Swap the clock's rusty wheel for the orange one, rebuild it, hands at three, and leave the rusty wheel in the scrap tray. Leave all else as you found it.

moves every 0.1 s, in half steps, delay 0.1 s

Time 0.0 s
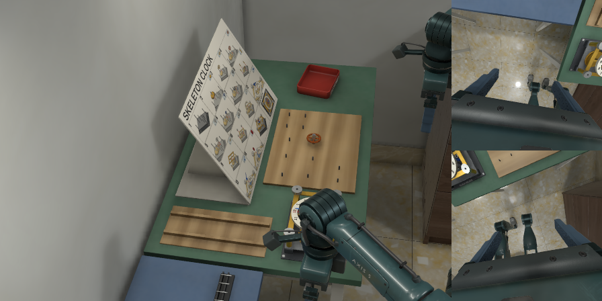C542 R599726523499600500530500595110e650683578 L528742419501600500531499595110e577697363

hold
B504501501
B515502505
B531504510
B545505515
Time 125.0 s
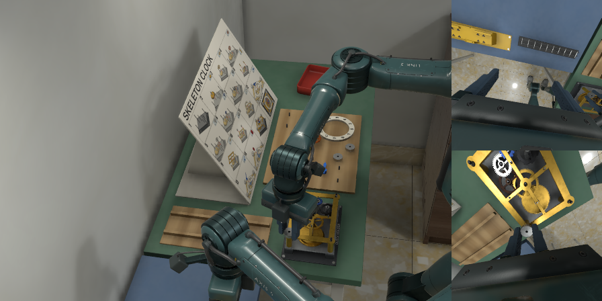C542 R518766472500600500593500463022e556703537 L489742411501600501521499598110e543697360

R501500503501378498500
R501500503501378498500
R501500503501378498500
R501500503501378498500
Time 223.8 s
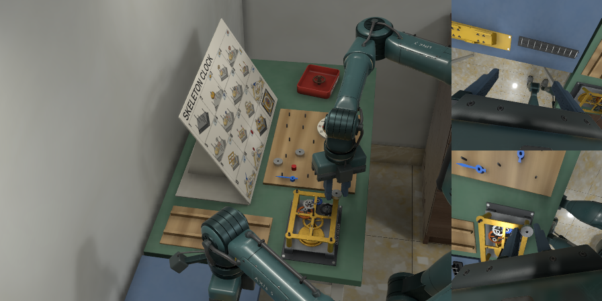C542 R547766500499600500589500545029e574704570 L489742411501600501521499598110e543697360

R500500500499378497500
R500502500500378500500
R500500500500378500500e498494499
R500500500500378500500
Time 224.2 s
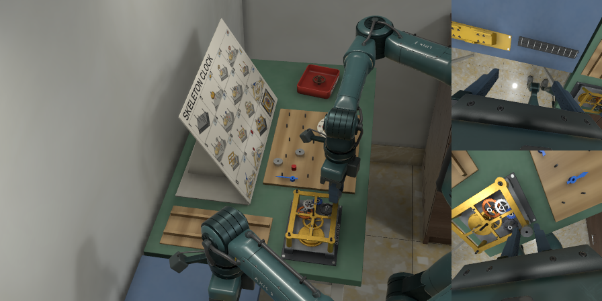C542 R547766500500600500531500595029e574704570 L489742411501600501521499598110e543697360

R500500500498378499500
R500500500498376499500
R500500500500386500500e500494500
R500500500500428500500
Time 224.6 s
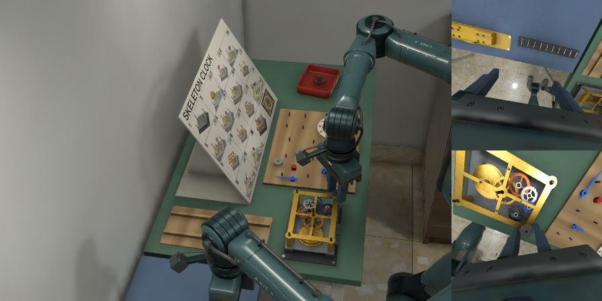C542 R547766500500600500445500583029e574704570 L489742411501600501521499598110e543697360

hold
R500500500500496500500
hold
R500500500500502500471
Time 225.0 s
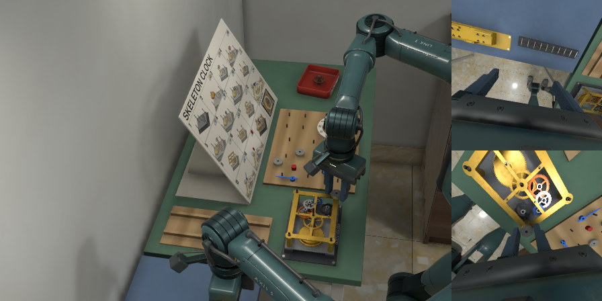C542 R547766500500600500421500562029e574703570 L489742411501600501521499598110e543697360

R500500500500512500500
R500500500500526500500
R500500500500564500500
R500500500502600501500
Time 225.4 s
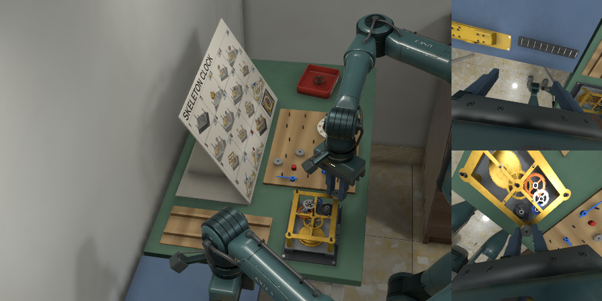C542 R547766500500600499438500578022e574703570 L489742411501600501521499598110e543697360

R500500500502618501500e497500501
R500500500500622500500
R500500500500622500500
R500500500500622500500
